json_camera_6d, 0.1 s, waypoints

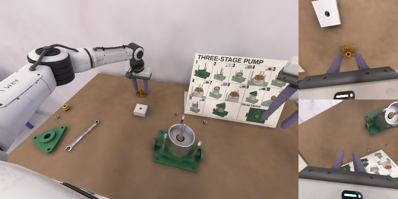R 372 58 347, 0 74 67, -70 -48 53, 34. L -48 -56 722, 5 58 81, -97 -16 18, 49. Base. Head 21 43. Camera 481, 0 -74 -68
{"right": {"position": [0.372, 0.058, 0.347], "rotation": [-0.716, 0.471, -0.515, -0.698, -0.482, 0.530], "gripper": 0.034}, "left": {"position": [-0.048, -0.056, 0.722], "rotation": [-0.238, 0.795, -0.558, -0.970, -0.163, 0.182], "gripper": 0.049}, "base": [0.000, 0.000, 0.000], "head": [0.366, 0.743]}

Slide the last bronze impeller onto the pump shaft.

{"right": {"position": [0.373, 0.058, 0.346], "rotation": [-0.712, 0.475, -0.517, -0.702, -0.483, 0.523], "gripper": 0.034}, "left": {"position": [-0.048, -0.054, 0.725], "rotation": [-0.238, 0.796, -0.557, -0.970, -0.162, 0.183], "gripper": 0.009}, "base": [0.000, 0.000, 0.000], "head": [0.362, 0.743]}
